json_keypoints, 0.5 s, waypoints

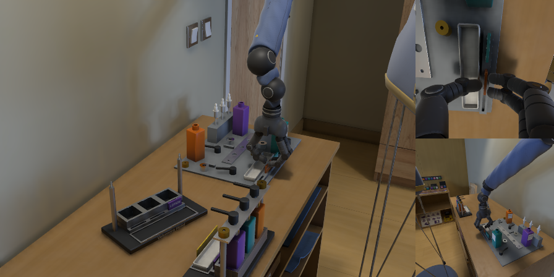R 424 -378 43, 0 0 -100, -87 49 0, 9, tips 0 -17 159, 15 15 161, -15 15 161. Base. Camera 705 1090 841, -5 -90 -43, -100 5 1
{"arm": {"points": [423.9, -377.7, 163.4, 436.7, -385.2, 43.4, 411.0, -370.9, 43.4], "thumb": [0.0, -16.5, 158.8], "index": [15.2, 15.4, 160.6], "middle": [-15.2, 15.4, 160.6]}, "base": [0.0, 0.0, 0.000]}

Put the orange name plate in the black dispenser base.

{"arm": {"points": [423.9, -377.7, 163.4, 432.8, -383.0, 43.4, 415.0, -373.1, 43.4], "thumb": [0.0, -10.9, 158.4], "index": [15.2, 7.6, 160.5], "middle": [-15.2, 7.6, 160.5]}}
